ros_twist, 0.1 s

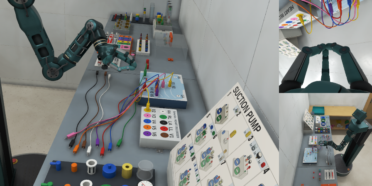R 517 -139 189, 82 -49 -29, 53 48 70, 0, tips 0 -7 153, 7 4 152, -7 4 153. Base. Camera 242 -1289 705, 23 85 -48, 97 -22 9

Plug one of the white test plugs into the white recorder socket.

twist: {linear: {x: -0.112, y: -0.157, z: -0.024}, angular: {x: -0.46, y: 0.82, z: 0.29}}
gripper: {position: 0.000}
thumb: {thumb_x: 0.000, thumb_y: -0.011, thumb_z: -0.009}
index: {index_x: 0.000, index_y: 0.000, index_z: 0.000}
middle: {middle_x: -0.009, middle_y: 0.005, middle_z: -0.005}
cmd_vel: {linear: {x: 0.000, y: 0.000}, angular: {z: 0.00}}
